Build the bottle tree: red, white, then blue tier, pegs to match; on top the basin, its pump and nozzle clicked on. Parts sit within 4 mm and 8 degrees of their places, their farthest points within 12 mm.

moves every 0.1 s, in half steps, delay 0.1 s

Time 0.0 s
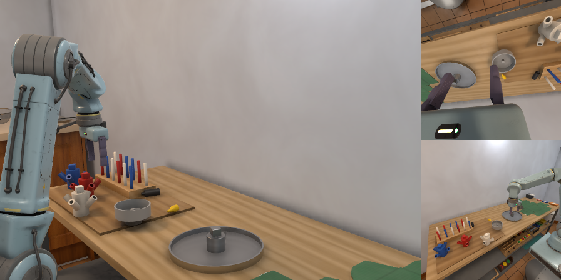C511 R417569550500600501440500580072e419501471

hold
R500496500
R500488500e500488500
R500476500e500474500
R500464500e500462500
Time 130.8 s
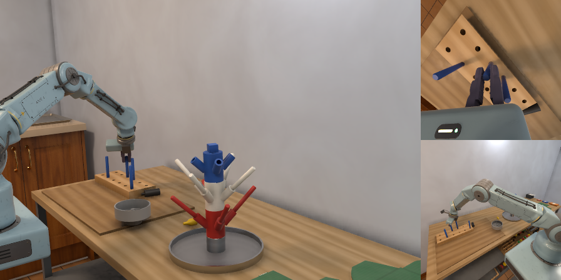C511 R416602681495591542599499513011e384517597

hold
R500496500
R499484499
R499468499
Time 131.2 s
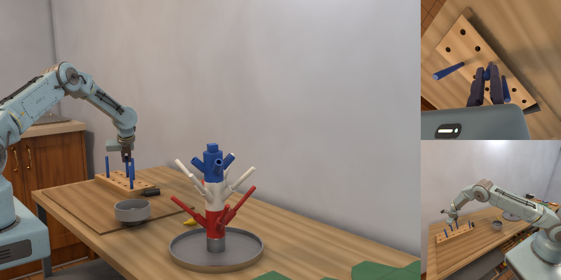C511 R416602681495591542599499513010e384517597

R499448499
R499434496
R502416482503502500500
R504406463504504502500
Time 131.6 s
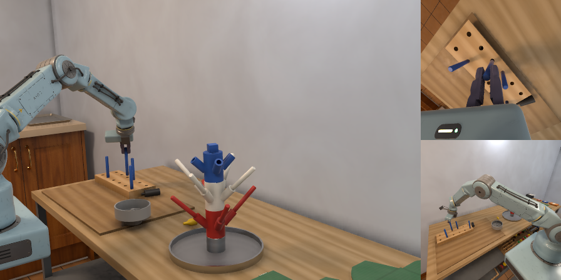C511 R416591680495591542599499513010e382510594

R507400441506504503500
R510412421508504503500
R515420406508506503500
R518432397508506503500
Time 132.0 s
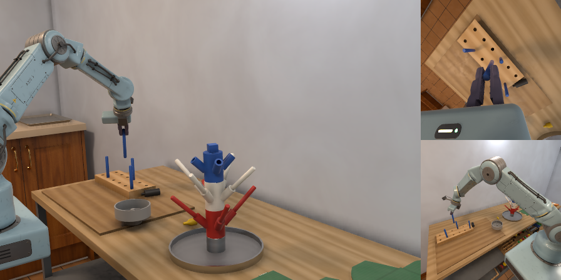C511 R417571668495588547599500510010e381490582

R521442394508506503500
R526450392510506504500
R529454389510506504500
R535458386510506504500
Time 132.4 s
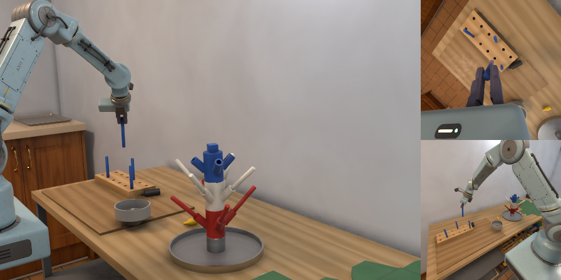C511 R422557645495584554600502506010e382472561

R535464386511506506500
R539466385513508505500
R541470386513508505500
R542472388514506506500
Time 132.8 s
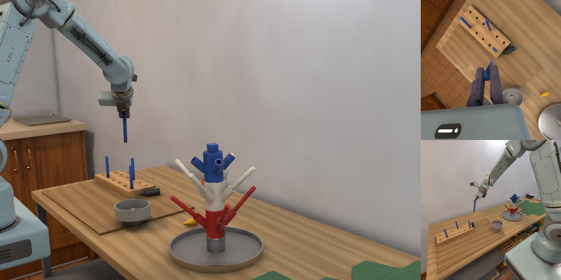C511 R429549620496579561600505501010e384462541

R545476391514506506500
R549476386513508507500
R550478388513508507500
R553482388514506506500
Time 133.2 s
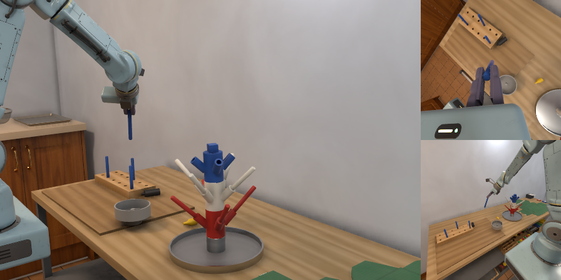C511 R439543595496572569599509496010e384457526

R555484392514506506500
R557486392513506507500
R559488394513506507500
R562488397513506507500
